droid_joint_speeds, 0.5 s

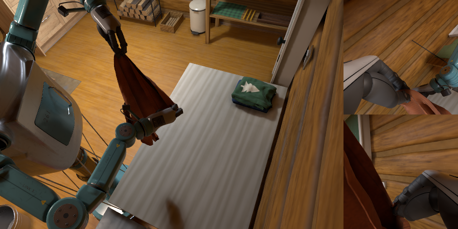R joints 69 41 -84 104 -3 -40 127, 583 -66 519, 46 68 -57, 88 -25 40, 0, tips 13 43 124, 22 47 125, 4 50 127. L joints 138 31 -111 97 131 -39 8, 439 5 759, 7 -29 -96, -59 76 -27, 0, tips 14 -39 125, 22 -50 126, 4 -47 126. Torso joints 591. Base. Camera 579 -566 1223, -2 56 -83, 98 -14 -11

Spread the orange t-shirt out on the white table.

[0.48, 0.18, -0.24, 0.11, 0.49, -0.24, -0.45, 1.00, 0.000, 0.000, 0.000, 0.000, 0.000, 0.000, 0.000, 0.000, 0.000, 0.20, -0.20, -0.13, 0.08, -0.05, 0.12, 0.46, 1.00, 0.000, 0.000, 0.000, 0.000, 0.000, 0.000, 0.000, 0.000, 0.000, 0.000, 0.000, 0.000, 0.000]
